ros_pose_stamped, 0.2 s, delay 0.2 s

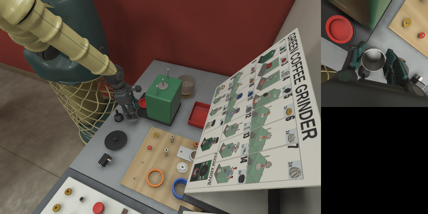R 534 -265 847, 21 5 -98, 27 -96 0, 56. Camera 878 -715 1491, -26 61 -75, 93 37 -2
pose: {position: {x: 0.5337, y: -0.2652, z: 0.8470}, orientation: {x: -0.985, y: -0.135, z: -0.108, w: 0.013}}
gripper: {position: 0.0562}

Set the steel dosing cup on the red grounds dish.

pose: {position: {x: 0.5399, y: -0.1916, z: 0.8772}, orientation: {x: -0.993, y: -0.047, z: -0.107, w: 0.005}}
gripper: {position: 0.0456}
